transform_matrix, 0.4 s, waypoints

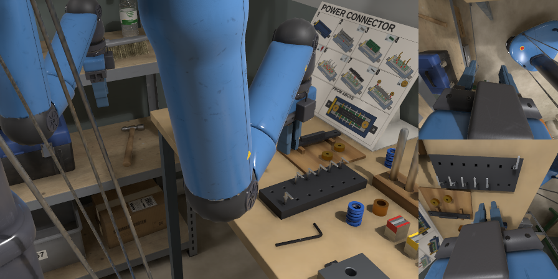R 440 -112 103, 7 3 -100, -99 12 -7, 14. L 323 382 106, 9 6 -99, -56 -82 -10, 54. Base. Camera -201 -511 545, 62 60 -50, 69 -72 -2
right matrix: -0.118 -0.991 0.071 0.440 -0.992 0.120 0.029 -0.112 -0.037 -0.067 -0.997 0.103; gripper: 0.014
left matrix: 0.823 -0.561 0.090 0.323 -0.567 -0.822 0.061 0.382 0.040 -0.101 -0.994 0.106; gripper: 0.054
base: 0.000 0.000 0.000

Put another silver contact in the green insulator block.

right matrix: -0.336 -0.942 0.018 0.431 -0.941 0.336 0.046 -0.154 -0.049 -0.002 -0.999 0.074
left matrix: 0.823 -0.561 0.090 0.324 -0.567 -0.822 0.061 0.383 0.040 -0.101 -0.994 0.105
